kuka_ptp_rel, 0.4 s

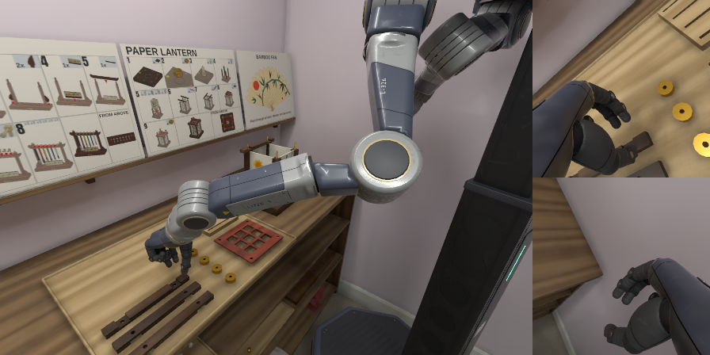R joints -97 75 139 131 -24 -33 -30, 303 -199 218, 0 0 -100, 83 -56 0, 34, tips 15 23 125, 24 71 126, 6 71 125, -10 40 67, -21 39 60. L joints -55 -39 92 63 72 -42 -52, 245 605 57, 0 0 -100, -94 -35 0, 29, tips 15 -25 125, 24 -69 125, 6 -69 126, -10 -40 66, -21 -39 59. Torso joints 726. Base. Camera -256 693 498, 76 -49 -41, -53 -85 3

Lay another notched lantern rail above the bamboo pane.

R: GRIP(33.8)
L: PTP_REL {A1 -1.41, A2 1.20, A3 0.62, A4 -3.59, A5 1.79, A6 1.79, A7 -3.52}
